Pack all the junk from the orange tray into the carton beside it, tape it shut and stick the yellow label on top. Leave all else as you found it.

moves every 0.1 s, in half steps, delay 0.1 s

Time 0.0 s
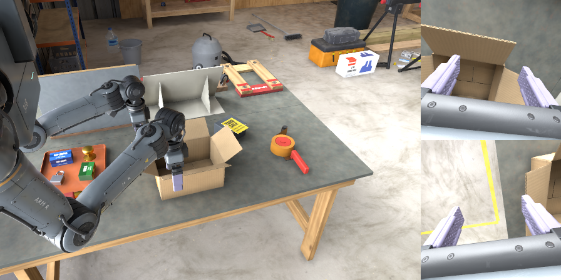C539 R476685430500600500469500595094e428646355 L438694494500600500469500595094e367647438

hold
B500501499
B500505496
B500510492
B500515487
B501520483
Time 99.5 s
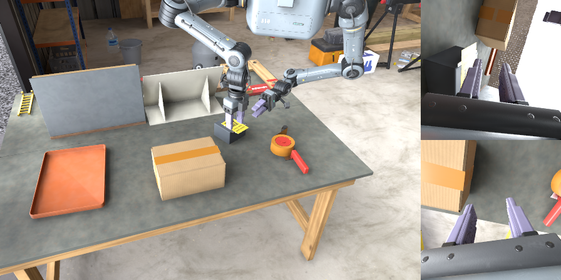C539 R529690511500600500573500568050e471589543 L557714570430526433481403482030e671667598

R429508474500448500460 L491550492
R412508471500442500460 L487556490502502501500
R416508471500440500500 L489552491
R418510472500440500500e477484521 L490542486
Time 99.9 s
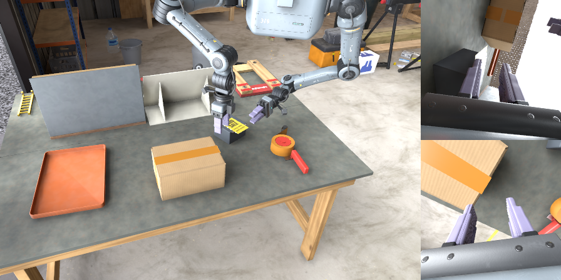C539 R514692506500600500545500589049e466587547 L555724569429526434482403482030e667668598

R416510471499440502460e482484517 L482528484
R415508470499440502500e487486513 L478518479
R416508471500440500500e491490511 L479512477
R416508471500440500500e487502513 L478510479
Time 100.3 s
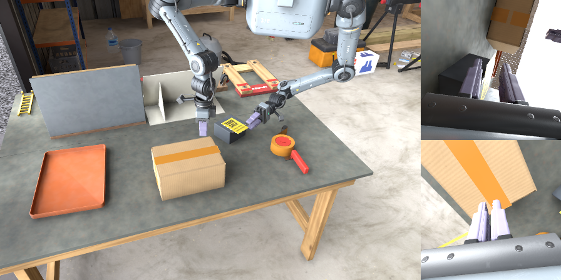C539 R496694500500600500501500600008e462584551 L551730565429526434482403482030e661670597

R423508476500444500500e488508511 L478508482501500498470
R453504485499464502500e494504506 L486504489
R484502495
L503500499
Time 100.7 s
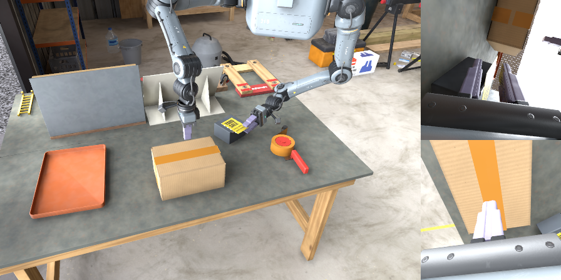C539 R483695496500600500469500595000e460585553 L547731561430526434481404482030e657671596

hold
hold
hold
hold
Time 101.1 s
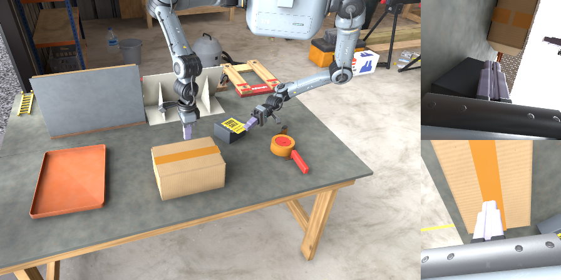C539 R483695496499600500469500595000e460585553 L547731561430526434481404481000e658671596

L503500499
L512488489
L524476477
L532470468
L527470472
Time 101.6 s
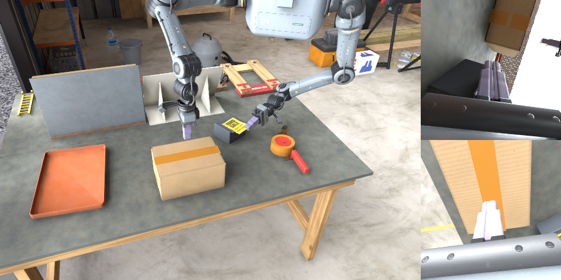C539 R483695496499600500469500595000e460585553 L550729559430527434481404481000e661671594

L521470473
L523472474
L516480482
hold
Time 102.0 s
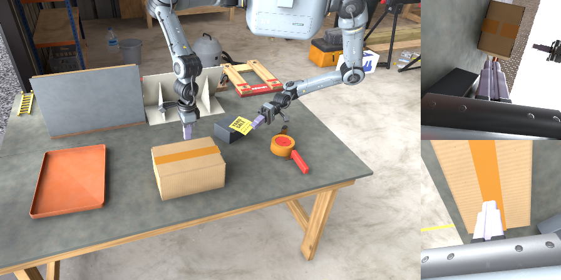C539 R483695496499600500469500595000e460585553 L555722553430527434481404481000e670669589

L499500502499500502500
hold
L500500500
L496496495
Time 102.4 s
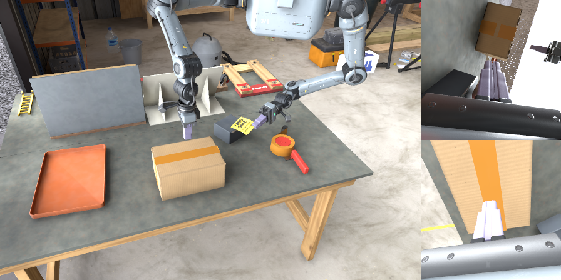C539 R483695496499600500469500595000e460585553 L556721552429526434481403482000e671669589

L479472473500506500500
L459446448499512502500e502498444
R499500497 L449434435498514503500e496498434
L447434438498514503500e494500437
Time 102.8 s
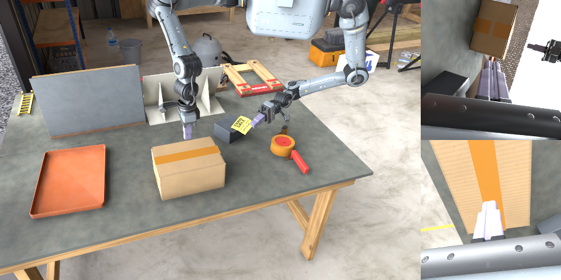C539 R483695496499600500469500595000e460584553 L551715547427525437481403483000e671669583

L448438439499514502500
L448442437499514502500
L444452432498514503500
L441466428498514503500
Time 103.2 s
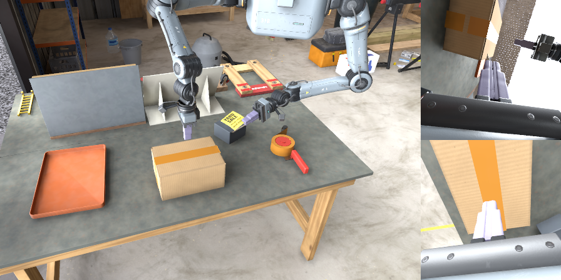C539 R483695496499600500469500595000e460584553 L540702533420523445481403486000e669669569

L441484425499514502500
L438492421499516502500
L436496422499516502500
L437498420499514502500
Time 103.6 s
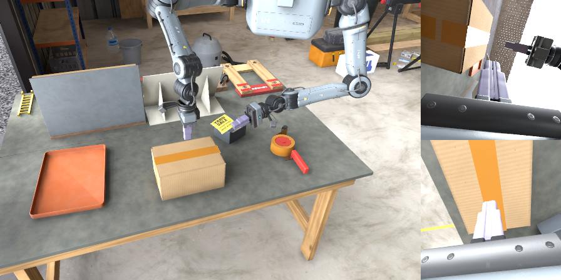C539 R483695496499600500469500595000e460584553 L526697517414521453482402490000e660668555

L437500420498514503500
R502502501 L437500423498516503500
R511514505 L441502425499514502500
R524526508501500498500 L449508435499514502500
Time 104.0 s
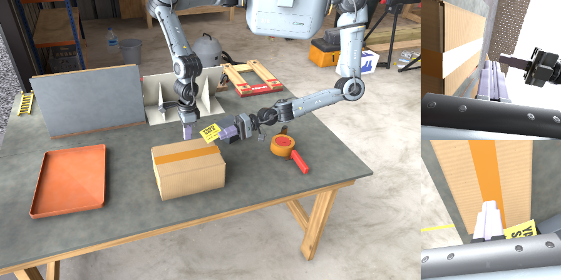C539 R483695496499600500469500595000e460585553 L512697499409518463483402493000e647665542

R529532511 L464524456
R530532509 L479542473500504500500
R529532511 L492556490
R527532510 L499558497
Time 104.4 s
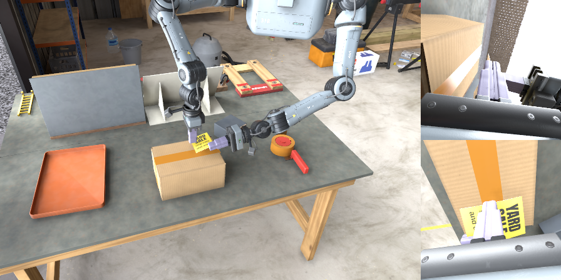C539 R489702498500600500469499595000e462588551 L503702489406517470484401495000e634661536

R527530510498500499500 L500550500
R527528510 L500538500
R516518505 L502522501
hold
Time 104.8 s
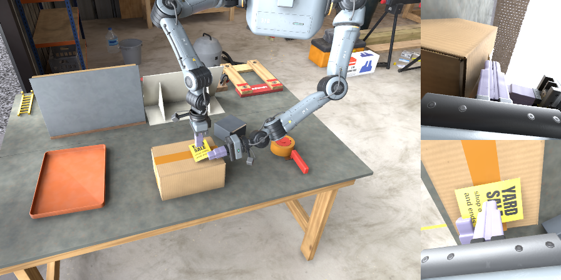C539 R494708500500600500469500595000e464593550 L503712488406517470484401495000e628662538

hold
hold
hold
R500518500
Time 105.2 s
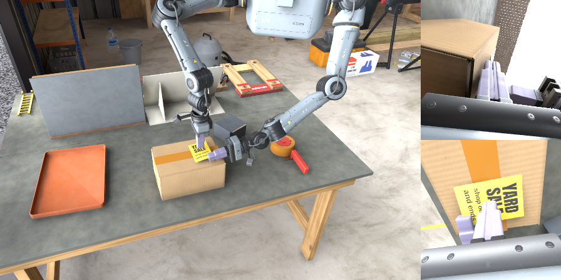C539 R495709500500600500469500595000e464593549 L503713488406517470484401495000e628662538

R500536500
R500534500 L500500500
R500524500
R498516499 L498494499
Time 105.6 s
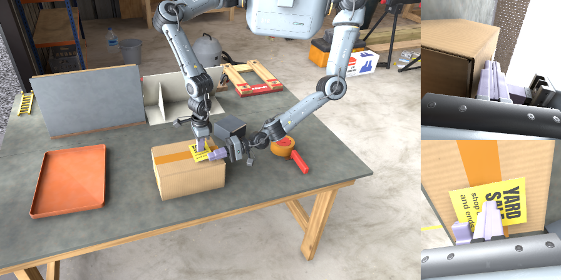C539 R495715500500600500469500595000e465597549 L503713488406517470483402495000e628662538

R497518501 L498486499500500500514
R497520501
L497486501
R497518501501502503500
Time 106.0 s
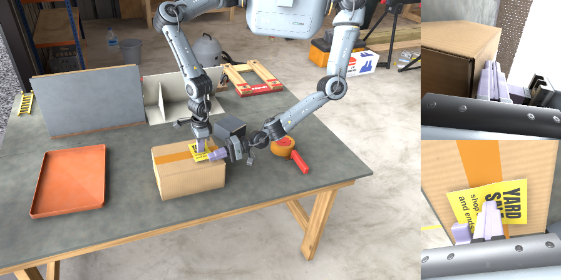C539 R495715500501600500469500595000e465598549 L503714488407520469481402495000e628662538

hold
hold
L506502501
L520498506
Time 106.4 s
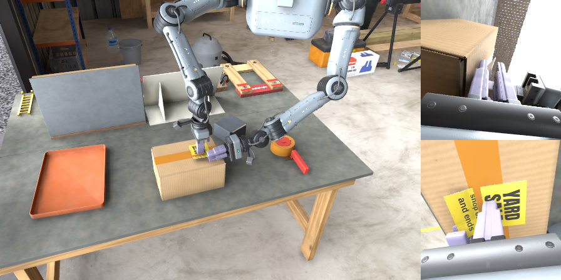C539 R495716500500600500469500595000e466598548 L503712488407518469483402495014e628662538

L538494512
L553490517
R500508500 L563484520
R500498500 L574476525
